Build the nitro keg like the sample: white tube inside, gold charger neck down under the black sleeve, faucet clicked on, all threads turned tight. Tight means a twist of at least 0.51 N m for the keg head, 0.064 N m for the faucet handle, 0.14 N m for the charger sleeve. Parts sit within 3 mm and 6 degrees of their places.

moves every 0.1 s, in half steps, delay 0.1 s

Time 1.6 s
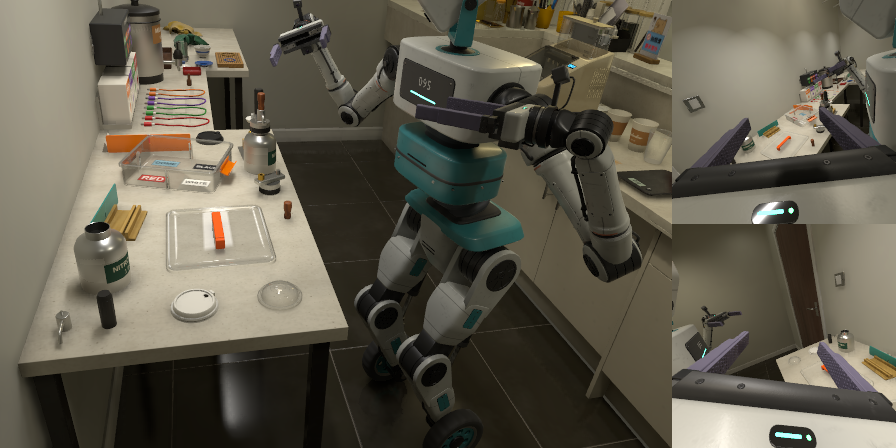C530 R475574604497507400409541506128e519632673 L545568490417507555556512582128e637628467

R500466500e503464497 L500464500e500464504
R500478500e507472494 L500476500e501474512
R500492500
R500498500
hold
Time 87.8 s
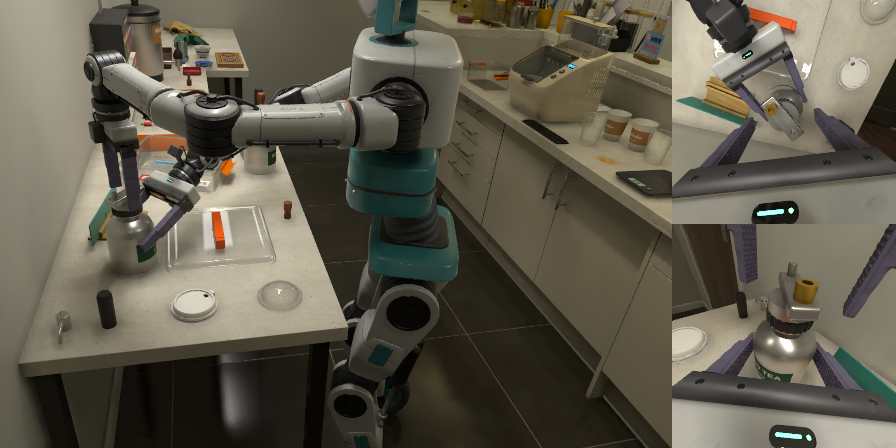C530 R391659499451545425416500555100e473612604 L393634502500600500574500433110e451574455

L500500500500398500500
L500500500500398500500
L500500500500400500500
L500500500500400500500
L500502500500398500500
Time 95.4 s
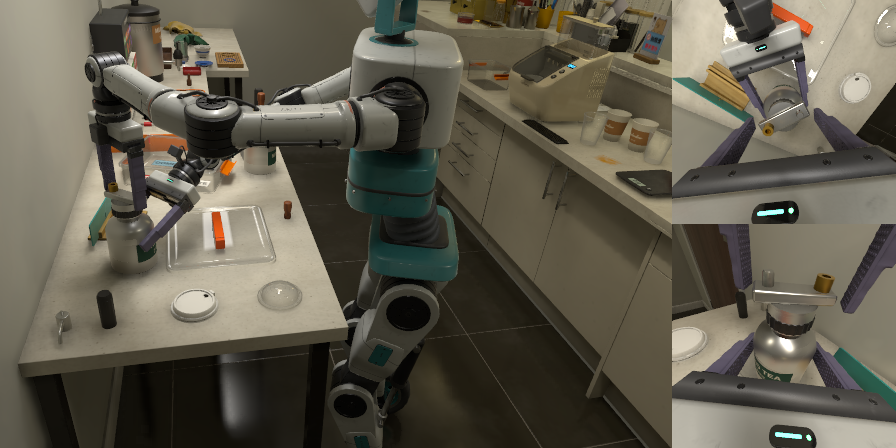C530 R391659499451545425416500555100e473612604 L393635502500600500586500449109e451574455

L500500500500398500500
L500500500500400500500
L500500500500400500500
L500500500500398500500
L499500502500398500500
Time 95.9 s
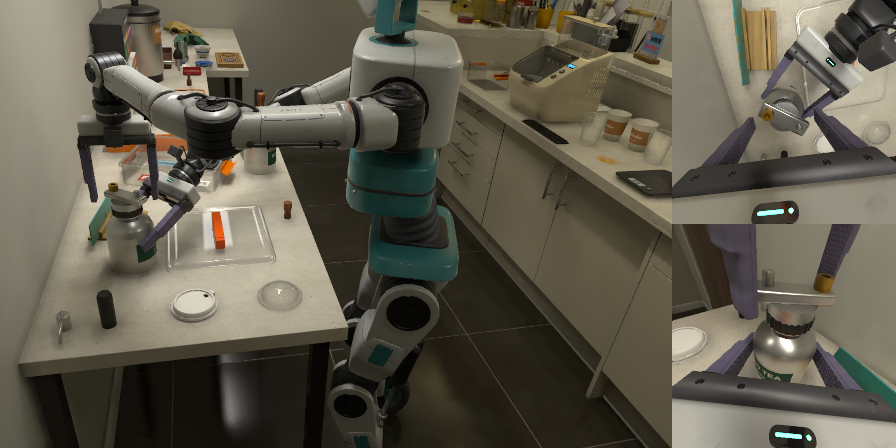C530 R391659499451545425416500555100e473612604 L393635502500600500591500541109e451574455

L499500502500400500500
L498500499500400500500
L498500499500400500500
L500500500500398500500
L500500500500398500500
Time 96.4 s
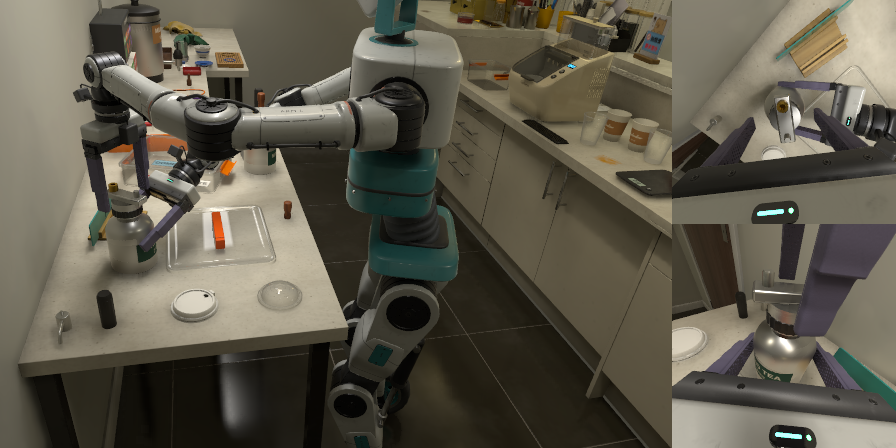C530 R391659499451545425416500555100e473612604 L393635502501600500519500598109e451575455

L500500500500400500500
L500500500500400500500
L500500500498398499500
L501502498498398499500
L500502500500408500500
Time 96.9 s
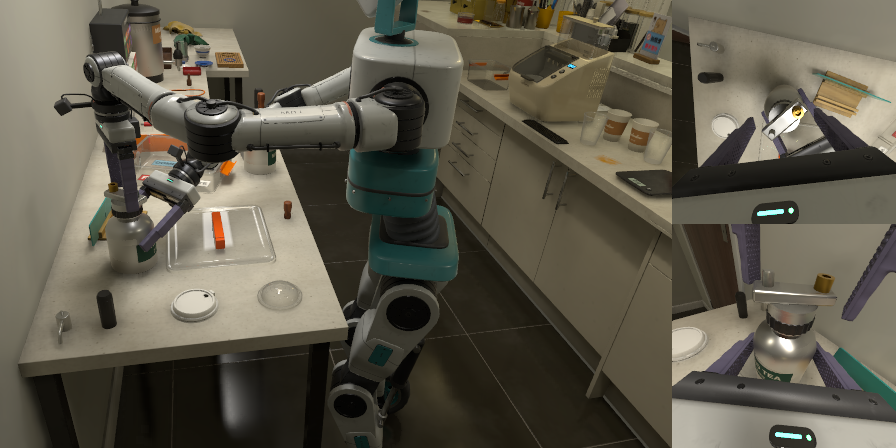C530 R391659499451545425416500555100e473612604 L393635502501600500430500572109e451576455

L500500500500422500500
L500500500500446500500
L500500500500476500500
hold
hold
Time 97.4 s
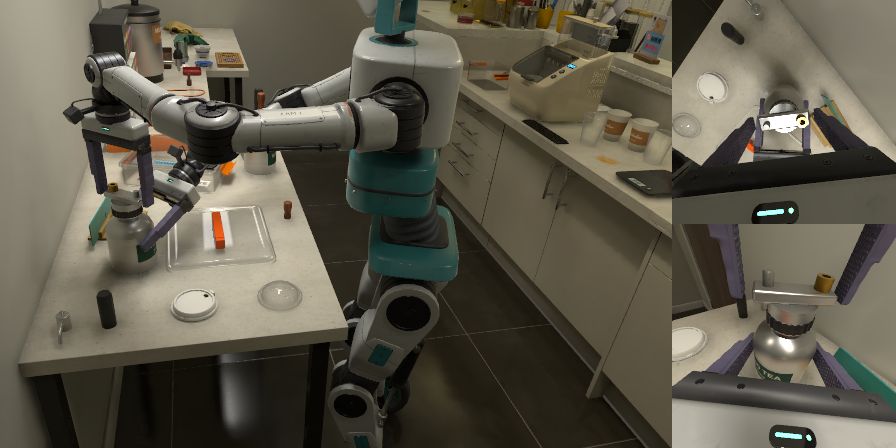C530 R391659499451545425416500555100e473612604 L393635502500600500407500538109e451576455

L500500500500500500460
L500500500500500500460
L500500500500500500460
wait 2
L500500500500500500460
L500500500500500500490
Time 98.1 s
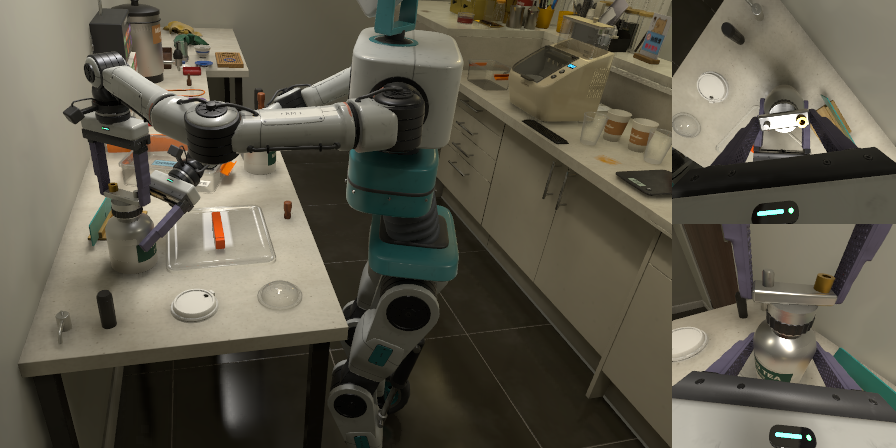C530 R391659499451545425416500555100e473612604 L393635502500600500407500538091e451576455

L500500500500500500490
L500500500500516500490
L500500500500542500500
L498500499500568500500
L500500500500588500500
L500500500500598500500
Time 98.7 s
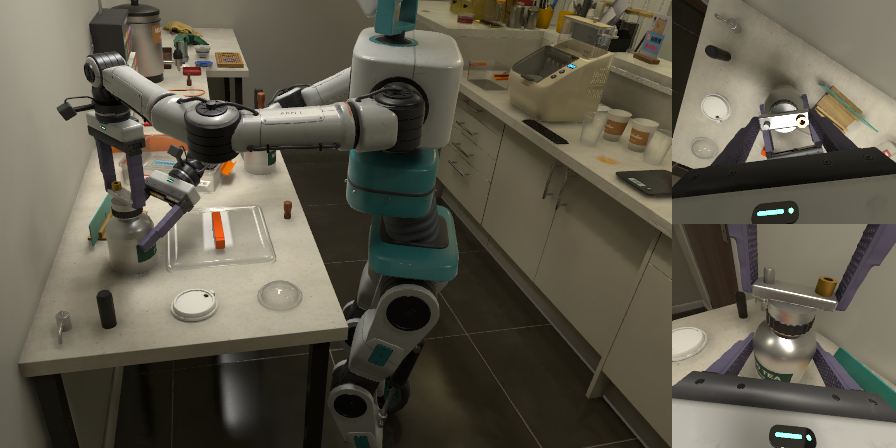C530 R391659499451545425416500555100e473612604 L393635502500600500434500575091e451576455

L500502500500600500500
L501502498500600500500
L501502498500602500500
L501502498500602500500
L501502498500602500500
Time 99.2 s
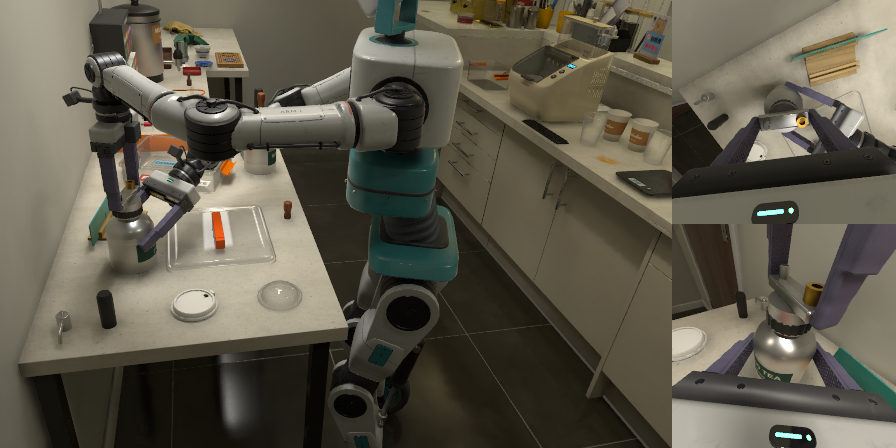C530 R391659499451545425416500555100e473612604 L393635502500600500524500597091e451575455

L501502498500602500500
L499502497500600500500
L499502497500600500500
L499502497500602500500
L499502497500602500500
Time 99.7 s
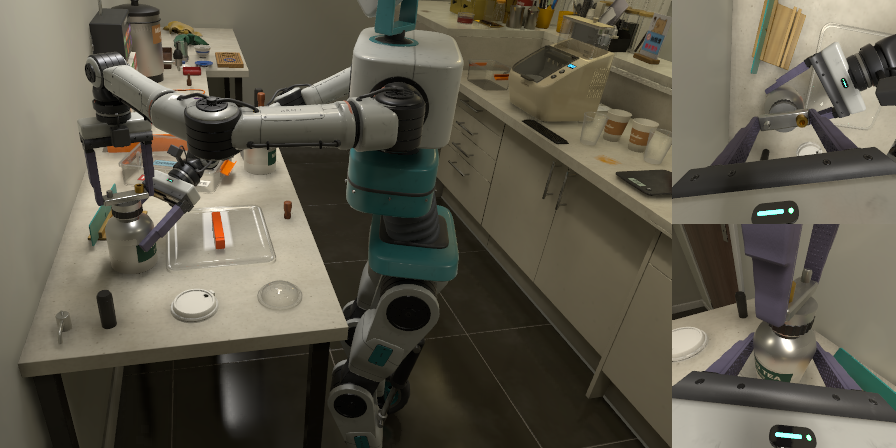C530 R391659499451545425416500555100e473612603 L393635502500600500593500536091e451574455

L499502497500600500500
L499502497500600500500
L499502497500602500500
L499502497500602500500
L499502497500602500500
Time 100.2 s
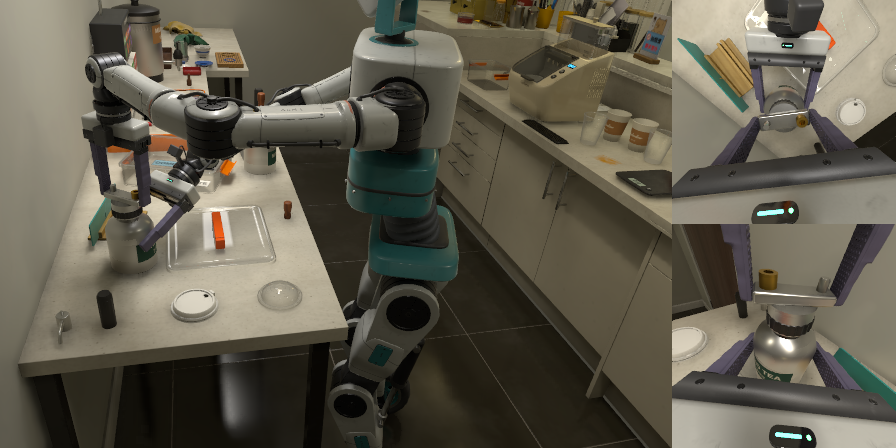C530 R391659499451545425416500555100e473612603 L393635502500600500583500445091e451574455

L499502497500602500500
L499502497500600500500
L499502497500600500500
L498502499500602500500
L498502499498594499500
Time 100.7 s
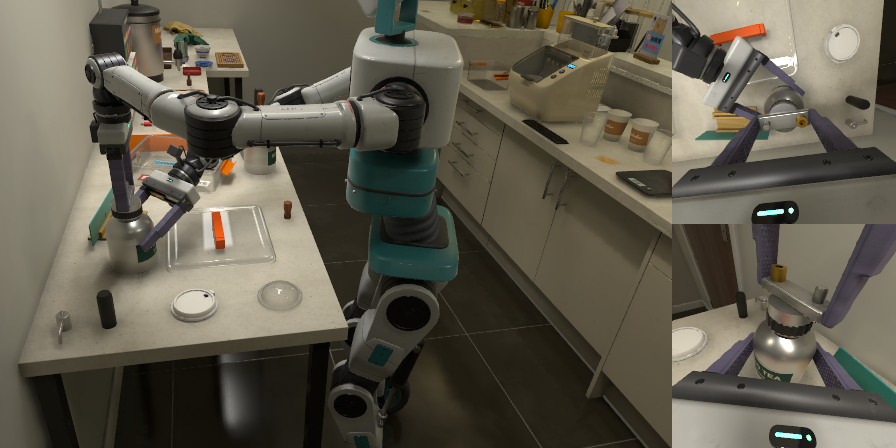C530 R391659499451545425416500555100e473612603 L393635502500600501503501400091e451574454

L498502499498578499500
L498502499500554500500
L499502497500526500500
hold
hold
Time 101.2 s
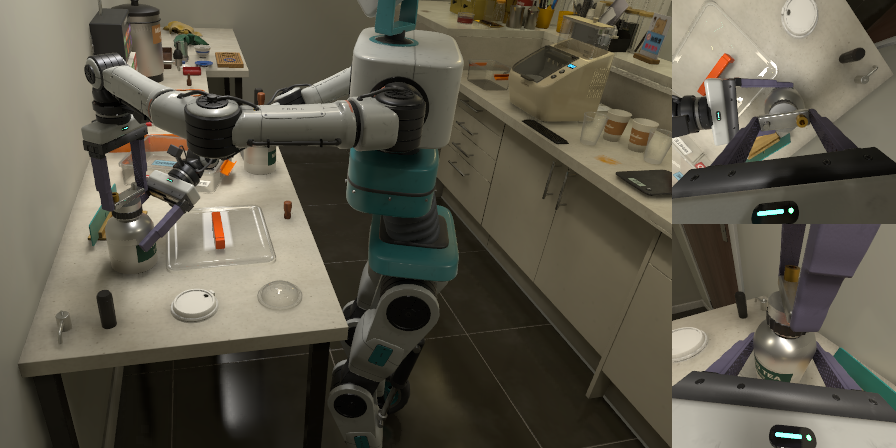C530 R391659499451545425417500555100e473612603 L393635502500600501462501407091e451573454

L498502499498500499519
hold
hold
hold
L499500502500494500500
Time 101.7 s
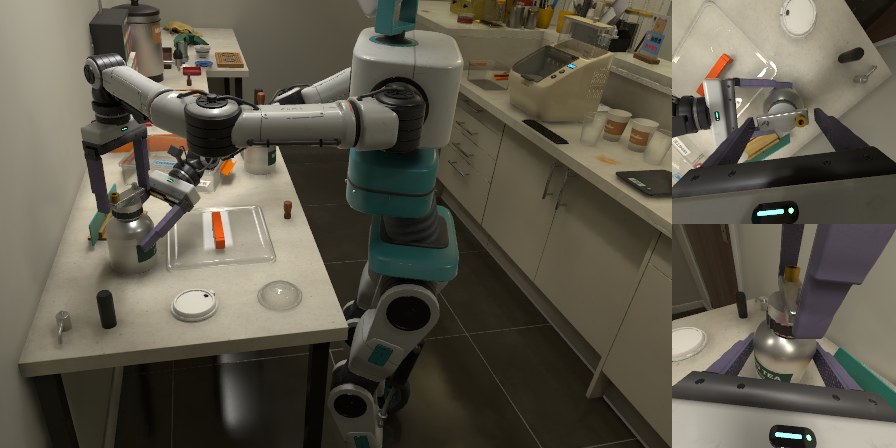C530 R391659499451545425416500555100e473612604 L393635501500600500462500407110e451573455

L499500502500472500500
L500500500500446500500
L502500501500422500500
L500500500500408500500
L500500500500402500500
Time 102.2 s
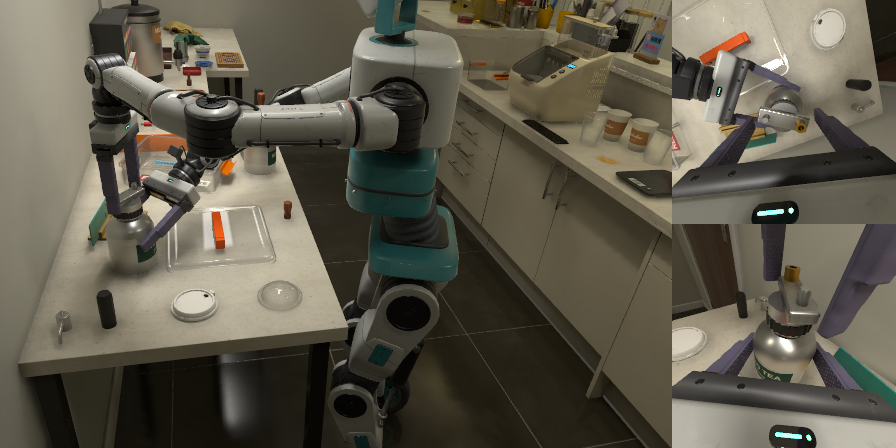C530 R391659499451545425416500555100e473612604 L393635502500600500517500401110e451574455

L500500500500400500500
L500500500500400500500
L500500500500400500500
L500500500500400500500
L500500500500400500500
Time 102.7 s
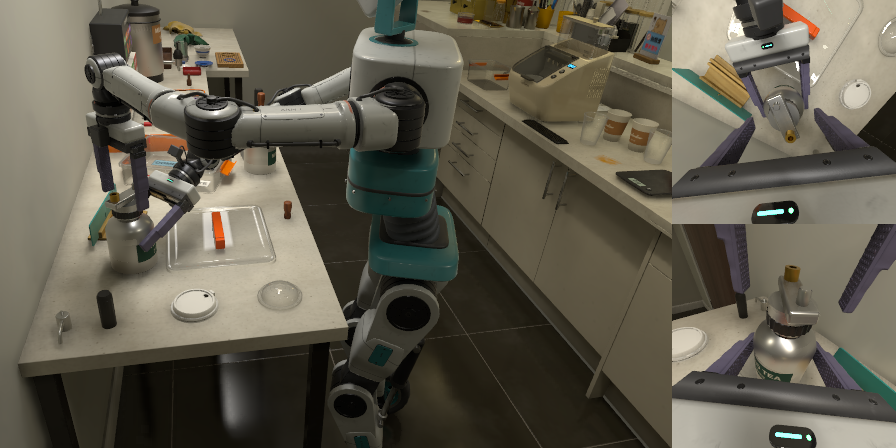C530 R391659499451545425416500555100e473612604 L393635502500600500590500456110e451574455

L500502500500400500500
L500502500500400500500
L500500500500400500500
L500498500500400500500
L500500500500400500500
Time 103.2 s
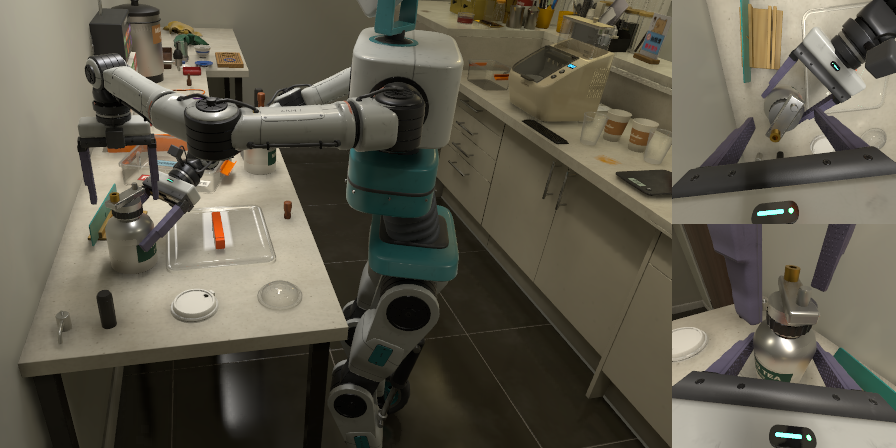C530 R391659499451545425416500555100e473612604 L393635502500600500588500548110e451575455

L498500499500404500500
L498500499500416500500
L500500500500432500500
L500500500500462500500
L500500500500488500500
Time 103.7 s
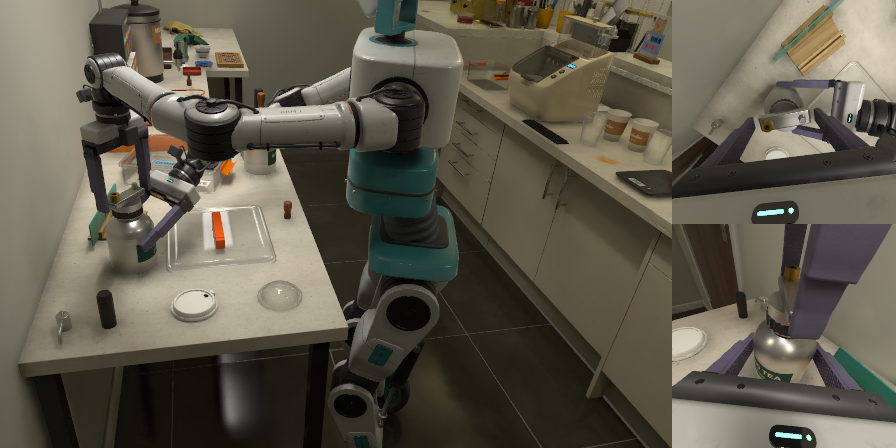C530 R391659499451545425416500555100e473612604 L393635502500600500538500592110e451575455

hold
L500502500500500500460
L500502500500500500460
L500500500500500500460
L498500499500500500460
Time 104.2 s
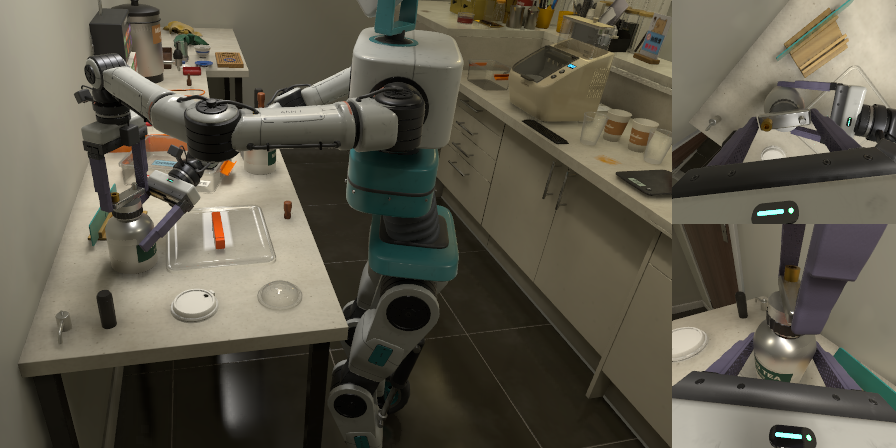C530 R391659499451545425416500555100e473612604 L393635502500600500537500593091e451575455

L499500497500500500490
L498500499500500500490
L498500499500506500490
L498500499500528500500
L498500499499552502500
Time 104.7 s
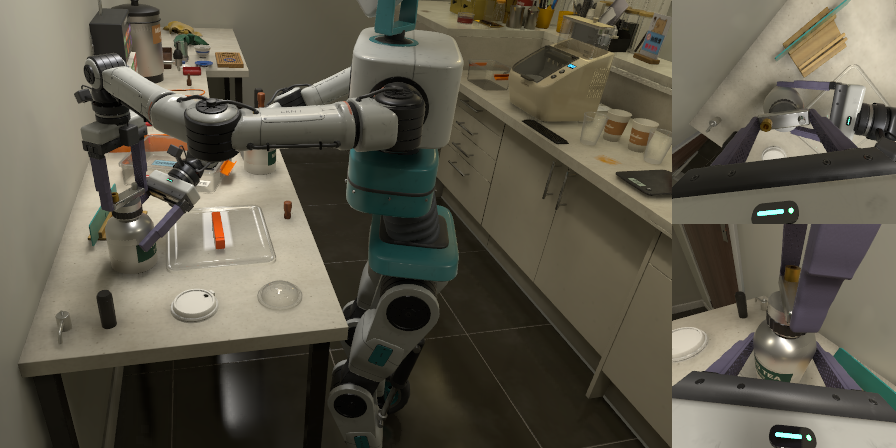C530 R391659499451545425416500555100e473612603 L393635502501600500545499589091e451575455

L498500499499574502500
L498500499500590500500
L498500499500596500500
L500500500500598500500
L500500500500598500500
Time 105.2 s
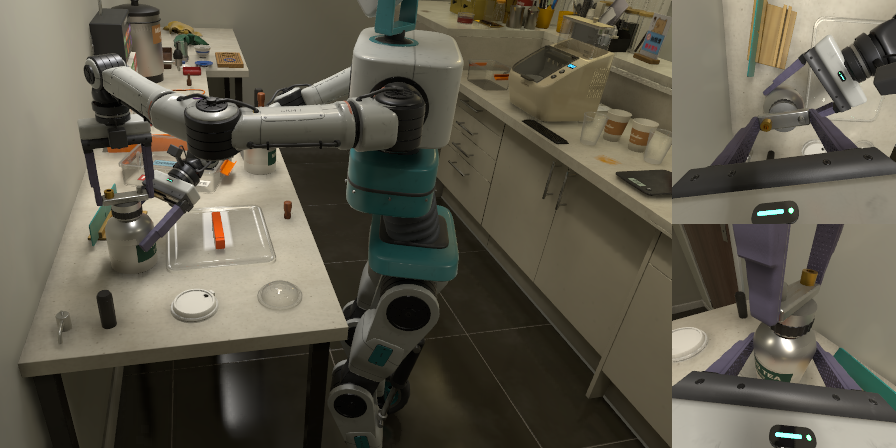C530 R391659499451545425416500555100e473612603 L393635502501600500596499528091e451575455

L500500500500596500500
L498500499500596500500
L498500499500598500500
L499500497500598500500
L501500498500598500500
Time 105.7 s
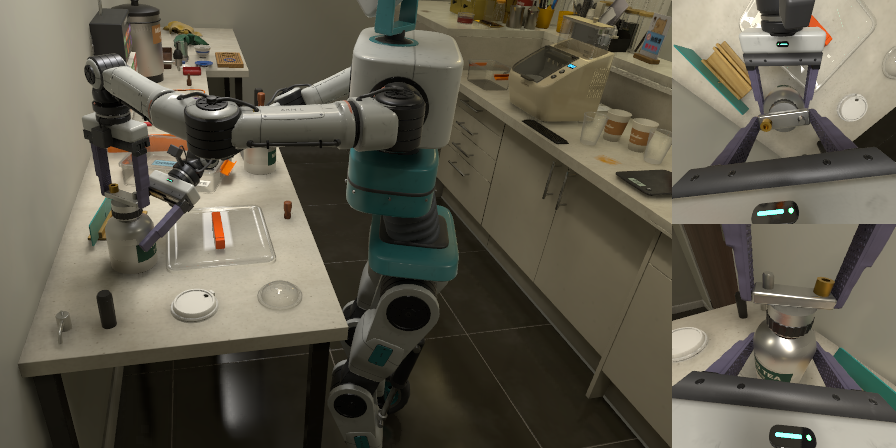C530 R391659499451545425416500555100e473612603 L393636502500600500580500440091e451574455

L500500500500596500500
L500500500500594500500
L500500500500584500500
L501500498500566500500
L499500497500538500500
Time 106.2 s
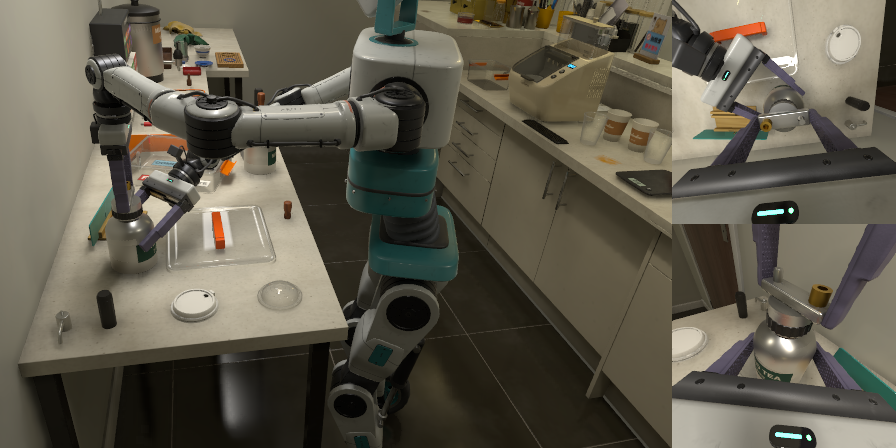C530 R391659499450545426417500556100e473612603 L393636502500600500516500401091e451574455

hold
hold
hold
R507504503501494498525 L506500501501512498520
hold
hold
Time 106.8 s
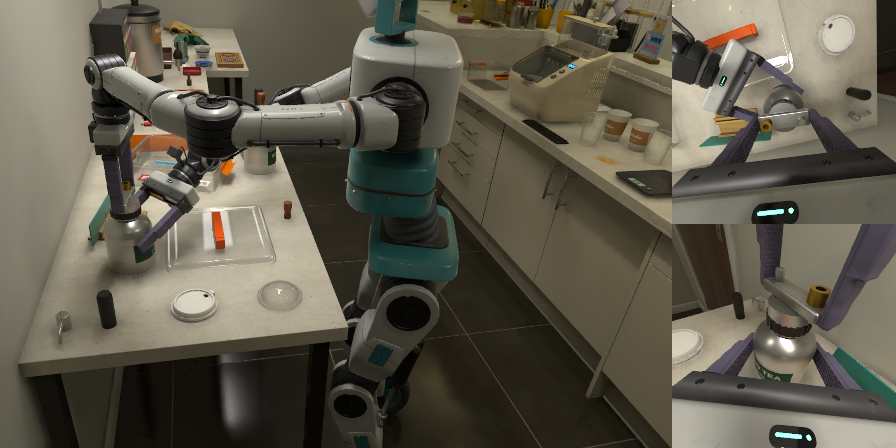C530 R390659498448545427418500558100e473612603 L392636502499600500512500401091e451574455

hold
hold
hold
R505492502 L500492500
R511486514500498500500 L499480502
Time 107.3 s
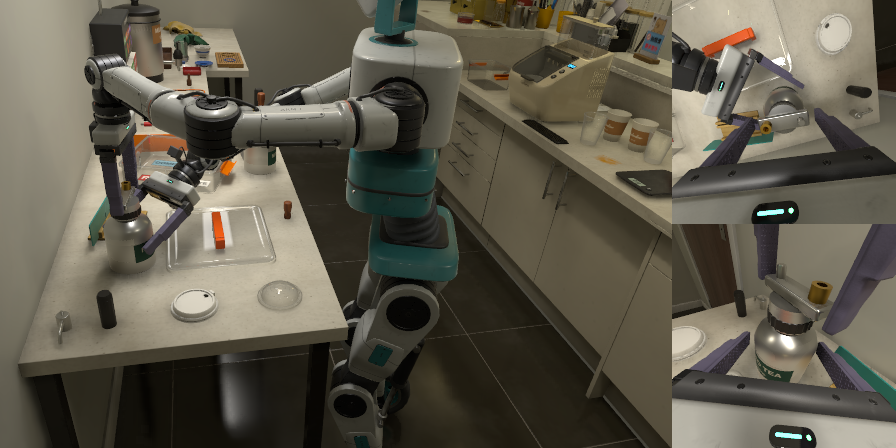C530 R391659499451545426417500555125e473612604 L393635502500600500508500400111e451574454

R521474531 L500460500500498500500
R533460550 L502438496499494497500
R542452563 L506440481501478494460
R543448570500500500500 L515468463501454487460
R532446576501504498500 L519494447506438483460
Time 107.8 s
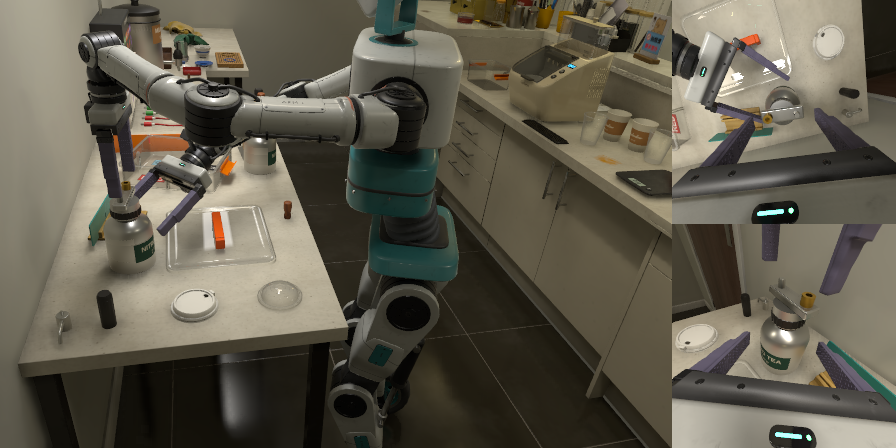C530 R399650512451546426417500555125e478610623 L394623499503600501520500402111e451568454

R514440581501508498500 L519500443508432482460
R503436587503512499460e524466568 L519500443510430483465
R496434592503514497460 L520500445512430483500
R494434592503516497460 L518500445514430484500
R492434591503516497500 L516498446516430488500
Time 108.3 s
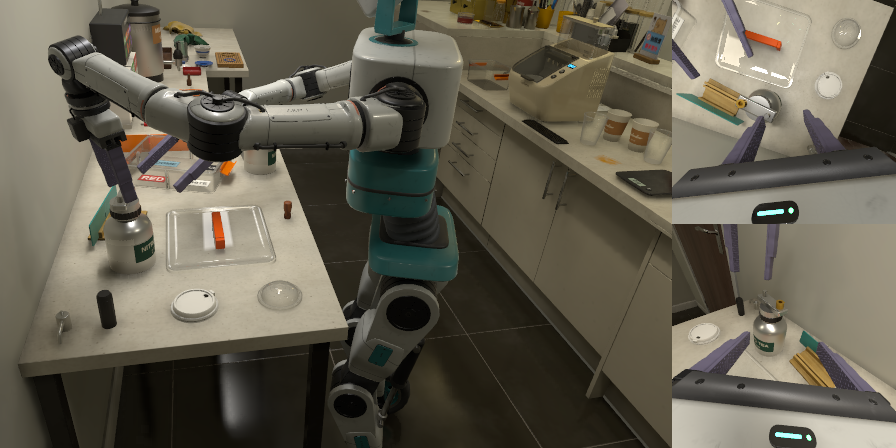C530 R401633535444548432423500564125e486602641 L399623484514598517575500434059e457571439

R491436593503516497460 L516500446517430490500
R491438593502516496460 L513498447518430493500
R494444596502516496460e534456546 L509504449520430496500
R494454602503516497460e539456546 L505514454519430497500
R491468608503516497460 L503526460520432500500
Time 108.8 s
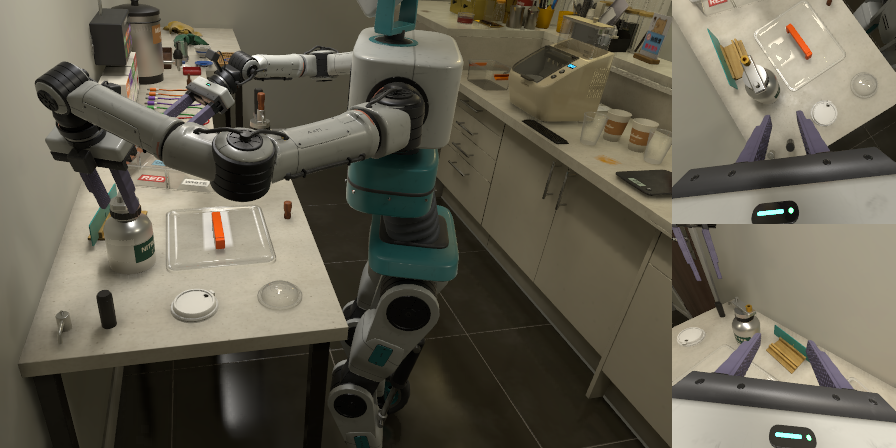C530 R399616561436551443434500575081e495591655 L402623469501592540600501495046e473577417

R492482610502516496466 L501538468521432503500
R495492614502516495500 L498544471518434504500
R504500614504516495500 L496546474517438506500
R513502613503516497500 L496544474516440509500
R525502610502516496500 L497542472513442510500
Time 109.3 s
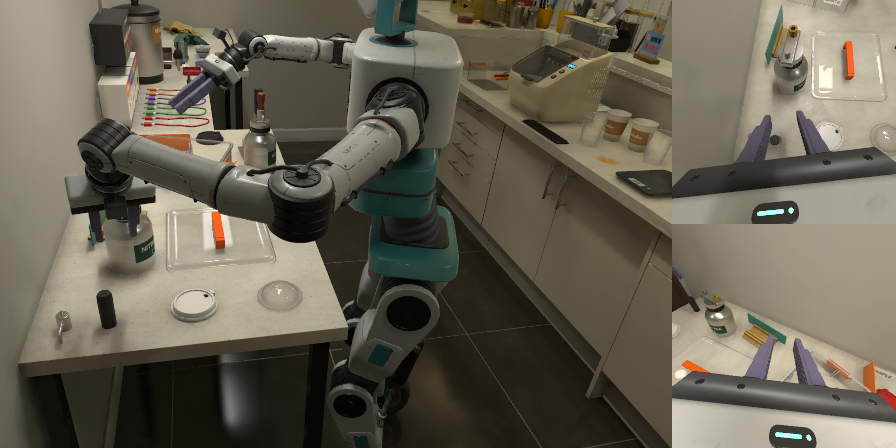C530 R399613592430555455446500584036e510586664 L402634461470583546584500555046e495580403

R538500607502518496500 L496540470510444511500
R546502602502518496500 L496540470510446513500
R550504599502516495500 L497538472510448513500
R551500597502514495500 L499534473508450512500
R551500597502514496500 L498530475506456511500
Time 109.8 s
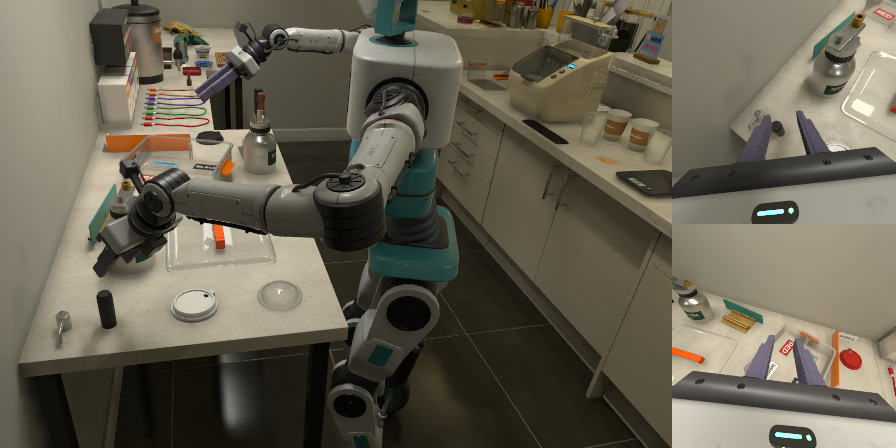C530 R410613621426558467460500592036e532578671 L402645453441575530546500589046e507578399

R551502597502516496500 L498524479505466509500
R552502600502516495500 L498516486504476506500
R552502600502516495500 L500508491500486504500
R554504601502516496500 L500504496499492502500
R554504601502516496500e560476489
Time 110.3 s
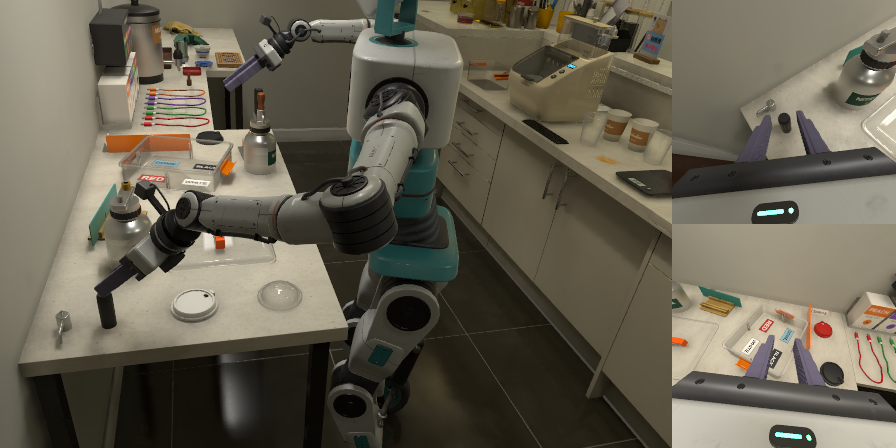C530 R424613648424562479474500596036e552568670 L402650449430570517524500597046e508578398

R553516598501518494500
R547538591501520494500
R538568572501520494500
R523590547502520495500
R513604525502518495500
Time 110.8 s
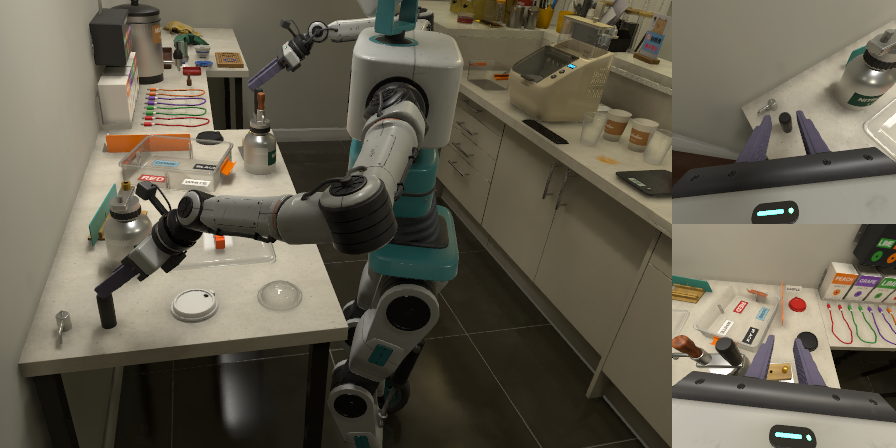C530 R437624671425565493491500600036e560564668 L402650449430570516523500597046e508578398

R504608511500516496500
R502596505500514496500
R501574503501512498500
R502548501501508498500
R500524500
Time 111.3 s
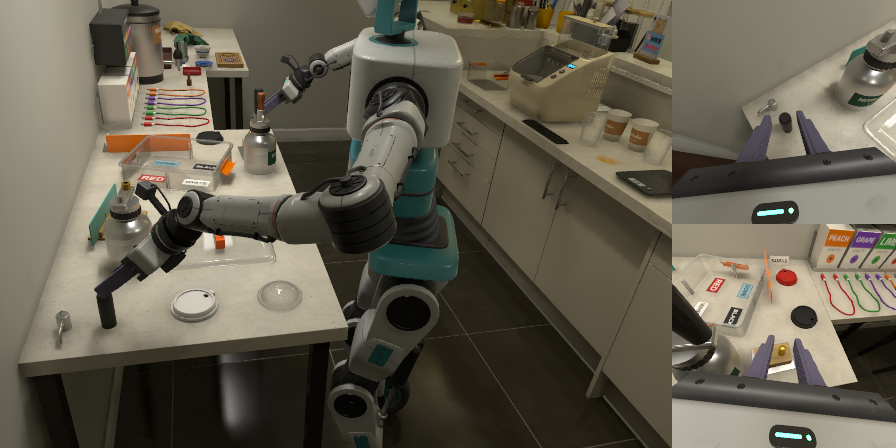C530 R438649674426568503504500600036e553568670 L401650449430570516523500597046e508578398

R499510502
hold
hold
hold
R497508501 L495510502
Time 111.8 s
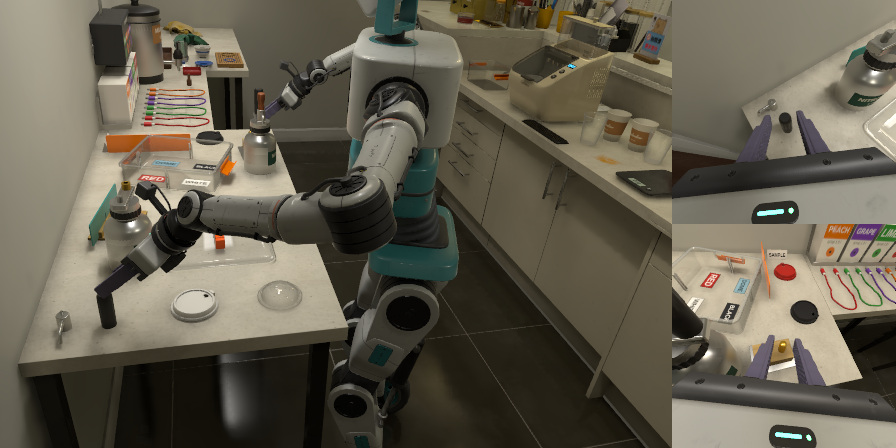C530 R438651674427568504505500600036e552568670 L401650449430570516523500597046e508578398

R495520502 L490522502
R490534502 L485536504
R486540502500502500500 L482542505
R484536502 L482540505
R487526501 L483532503
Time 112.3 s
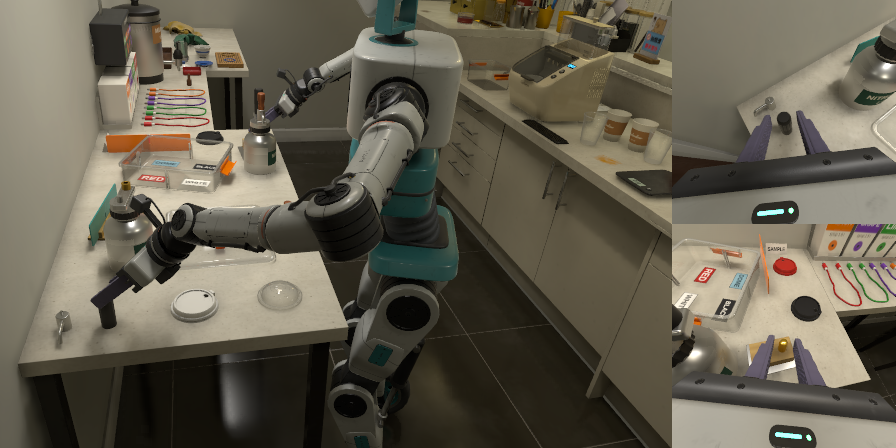C530 R435660674427568504505500600036e547573671 L397659450430570516523500597046e503583401

R493516501 L490522502
R497508503 L496510500
hold
R500500500
hold
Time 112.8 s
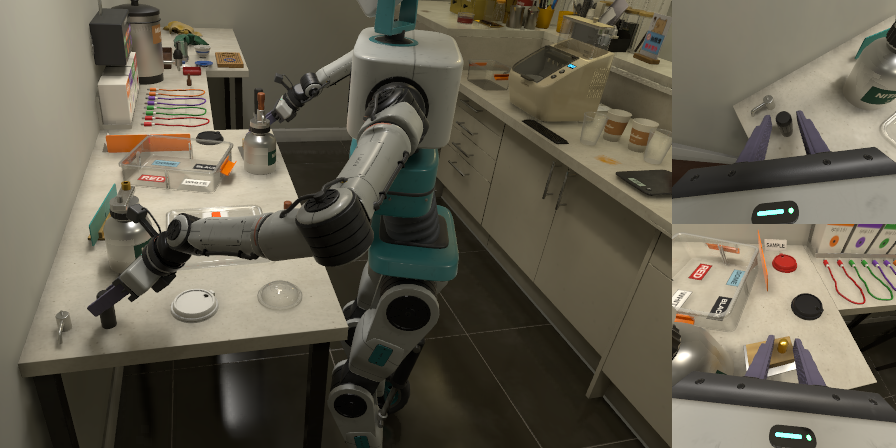C530 R434662674427568504506500600036e545574671 L396662450430570516523500597046e501585401

hold
hold
R500500500500500500477 L500500500500500500476
hold
hold
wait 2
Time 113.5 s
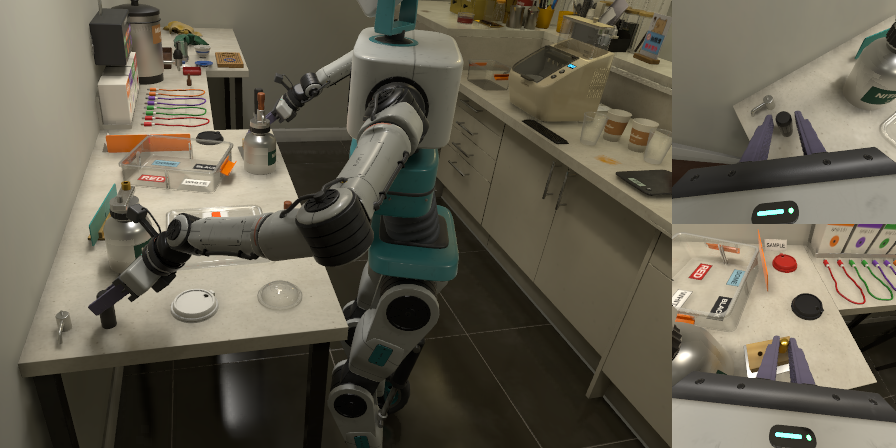C530 R434662674427568504506500600017e546574671 L396662450430570516523500597027e501585401

hold
R500494500 L500494500
R500480500 L500484500500500500495
R500460500 L499474488
R500442500 L497470468
R500430500500498500500 L493476442
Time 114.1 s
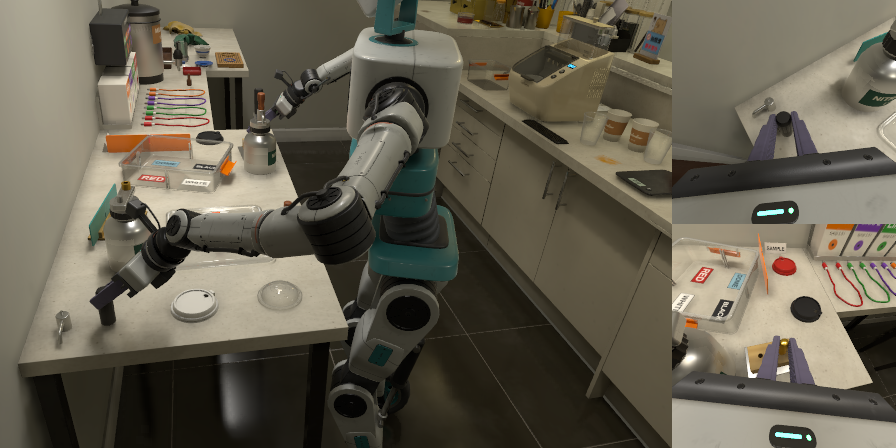C530 R434656675427568504506500600017e549571671 L396658448430570516523500597026e503583400

R499422497500496500500 L490488419
R499412497500492500500 L489496412
R499400497500488500500 L489498416
R499394493498486499500e527492494 L493498433
R498394486498486499500e520500496 L496498455
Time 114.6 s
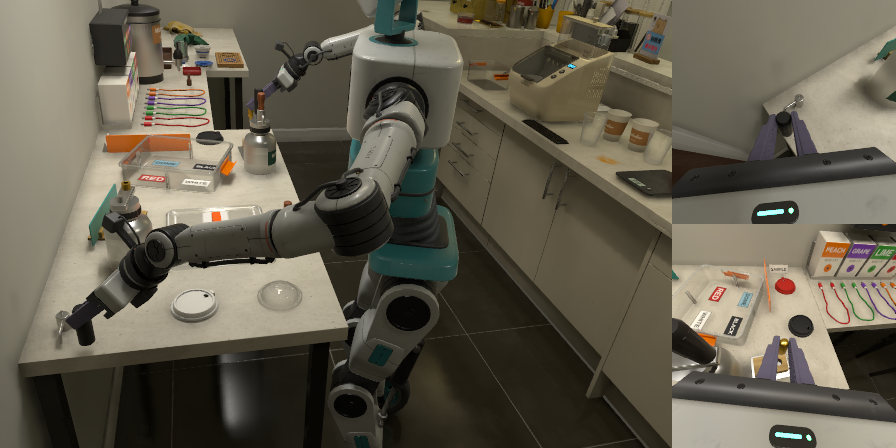C530 R434632674427568500499499600017e556566669 L393656427430570516523500597026e508579399

R492404470499486502500 L497500477
R486420443500484500500
R479444419500484500500
R475472403500484500500 L500500500
R472490396499486502500
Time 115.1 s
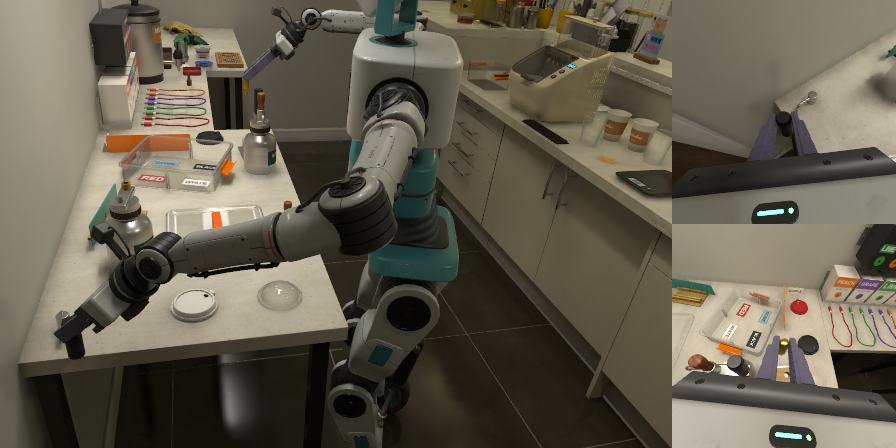C530 R430610659428569489485500599017e553568670 L393656423430570516523500597026e508579398

R471498393499486502500
R473500394500486500500
R473500394498488499500
R473500394497488501500
R474500392499486502500e428522499
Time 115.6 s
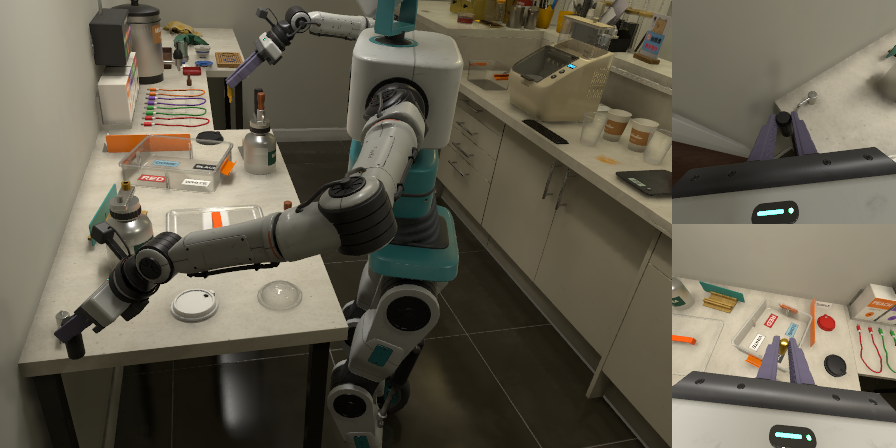C530 R423610630430568480473500596017e538575671 L393656423430570516523500597026e508579398

R474498392500486500500e421526491
R473498394500488500500e414526486
R475504395500488500500
R473500394499488502500
R475498395500488500500
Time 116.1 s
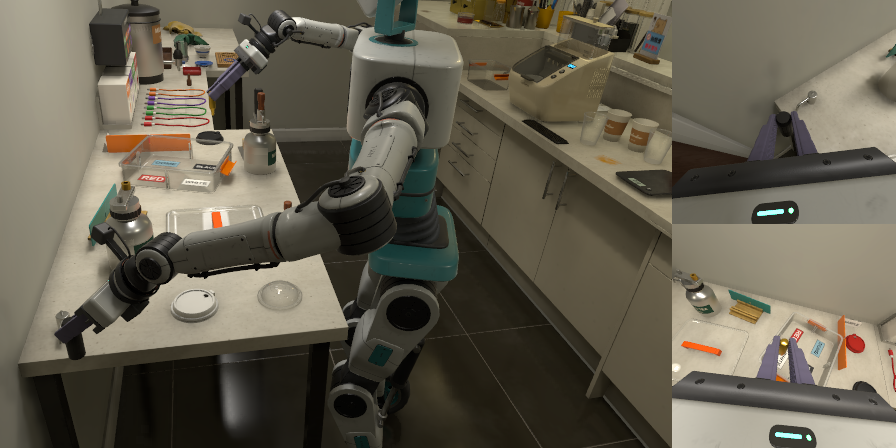C530 R416610601433568472461500592017e514582666 L393656423430570516523500597026e508579398

R475500395500486500500
R473500394499486502500
R473500394499488502500e418508448
R475500395500488500500
R475498395500488500500
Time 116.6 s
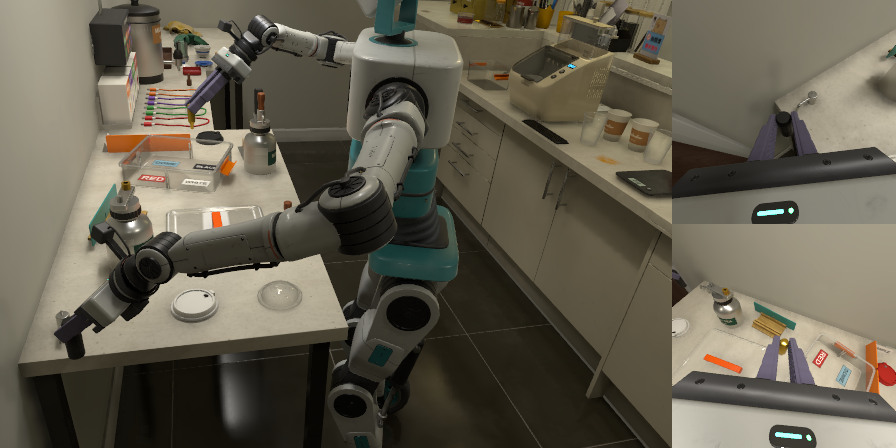C530 R409610572436568464450500587017e491586653 L393656423430570516523500597026e508579398

R475498395497488501500
R475500395497488501500
R474500396500486500500
R475498399500488500500
R480498412499490502500
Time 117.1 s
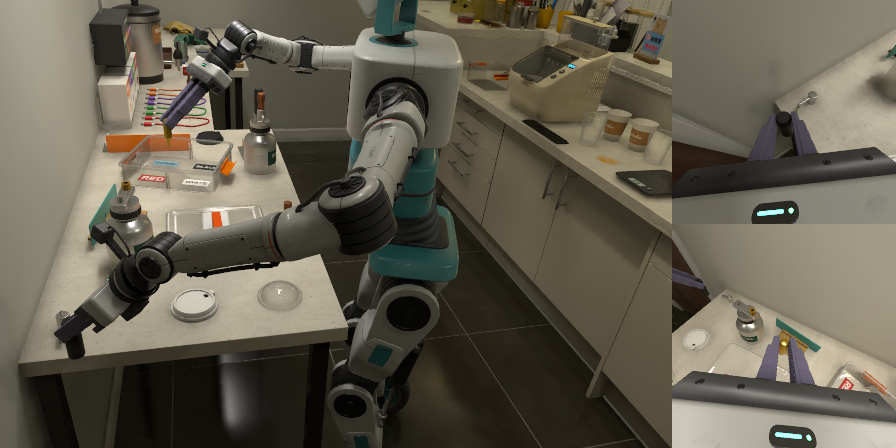C530 R402610543442569456440500580017e474586633 L393656423430570516523500597026e508579398

R486500434499492502500
R491500461499494502500
R496500480
R497498492
hold
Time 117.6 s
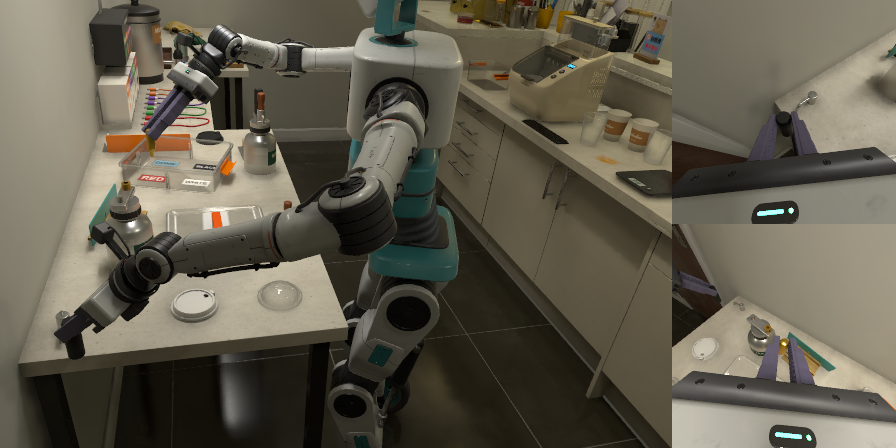C530 R399610529444568453436500577017e470586625 L393656423430570516523500597026e508579398

hold
R502500501
hold
hold
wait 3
L502502501
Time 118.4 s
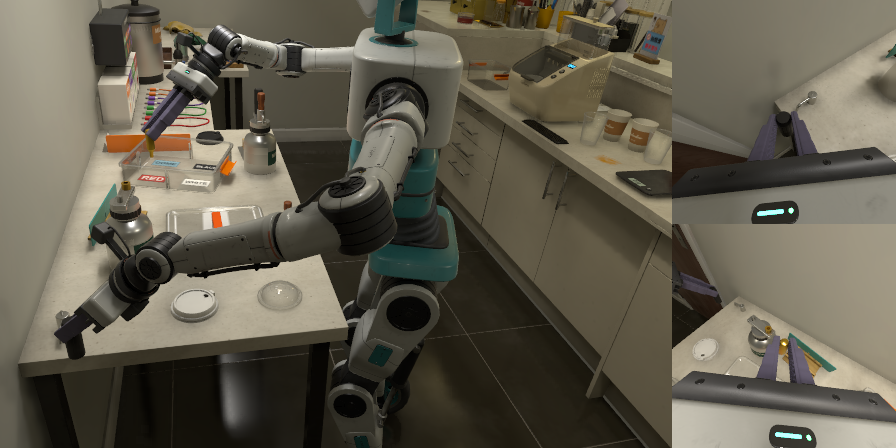C530 R399610529443568453436500577017e470586625 L393656423430570516523500597026e508579398

hold
hold
hold
R496502489
R491504476
R482508457
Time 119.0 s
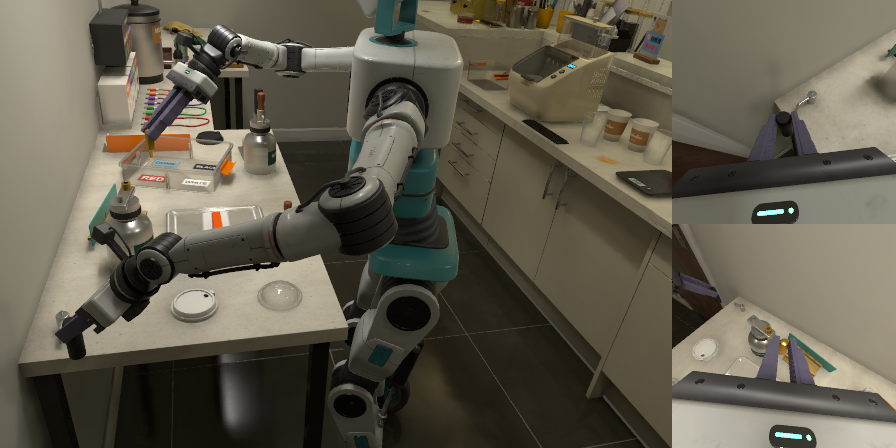C530 R398610528444568453436500577017e469586622 L393656423430570516523500597026e508579398

R474510440
R472510430
R473510433
R479512449
R488514468
